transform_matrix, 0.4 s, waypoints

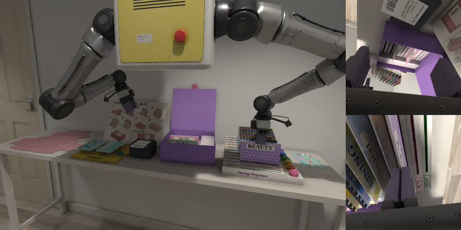R 267 -359 957, 0 0 -100, -100 2 0, 1. L 290 291 1073, 9 -38 -92, 97 24 0, 94. Base. Camera -679 -203 1253, 95 26 -20, 26 -96 0
right matrix: -0.021 -1.000 -0.003 0.267 -1.000 0.021 0.003 -0.359 -0.003 0.003 -1.000 0.957; gripper: 0.001
left matrix: -0.220 0.971 0.091 0.290 0.895 0.238 -0.378 0.291 -0.388 -0.002 -0.921 1.073; gripper: 0.094
base: 0.000 0.000 0.000

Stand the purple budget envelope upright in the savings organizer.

right matrix: -0.030 -1.000 0.005 0.266 -0.999 0.030 0.042 -0.361 -0.042 -0.003 -0.999 0.953; gripper: 0.000
